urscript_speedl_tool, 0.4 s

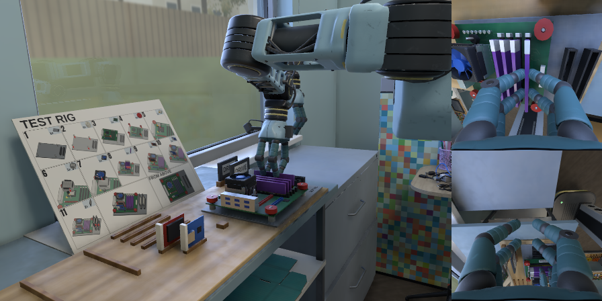R 194 206 1175, -8 99 -11, 81 0 -58, 17, tips 19 -17 131, 19 16 132, -19 17 131, -19 -17 131. L 105 268 917, -13 97 -20, 54 24 81, 0, tips 19 8 130, 19 -8 130, -19 -8 130, -19 8 131. Base. Camera 342, -1 22 98, 100 5 0

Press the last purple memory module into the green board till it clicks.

speedl(in_tool([0.000, 0.000, 0.000, 0.00, 0.00, 0.00]), a=5) # right
rq_move(216) # right
set_thumb([0.000, 0.000, 0.000]) # right
set_index([0.000, 0.000, 0.000]) # right
set_middle([0.000, 0.000, 0.000]) # right
set_ring([0.000, 0.000, 0.000]) # right
speedl(in_tool([0.000, 0.001, 0.008, 0.00, 0.00, 0.00]), a=5) # left
rq_move(255) # left
set_thumb([0.000, 0.000, 0.000]) # left
set_index([0.000, 0.000, 0.000]) # left
set_middle([0.000, 0.000, 0.000]) # left
set_ring([0.000, 0.000, 0.000]) # left
set_base([0.000, 0.000, 0.000])
